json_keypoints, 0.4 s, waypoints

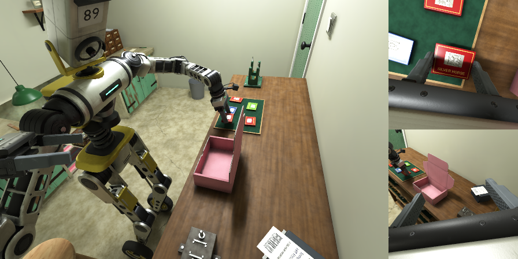R 257 -318 390, 80 55 -24, 60 -72 35, 110. L 477 287 61, 33 0 -94, -2 -100 0, 67. Camera 595 -511 639, -27 73 -63, 96 28 -9
{"right": {"points": [160.8, -383.7, 418.6, 217.8, -270.9, 367.0, 295.8, -364.2, 413.0]}, "left": {"points": [437.2, 287.7, 173.9, 476.4, 243.6, 60.7, 478.3, 330.8, 61.0]}}

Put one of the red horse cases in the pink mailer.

{"right": {"points": [160.9, -384.0, 418.5, 217.8, -271.2, 366.9, 295.8, -364.5, 412.8]}, "left": {"points": [446.3, 172.3, 234.5, 482.3, 129.8, 121.4, 490.3, 206.6, 121.5]}}
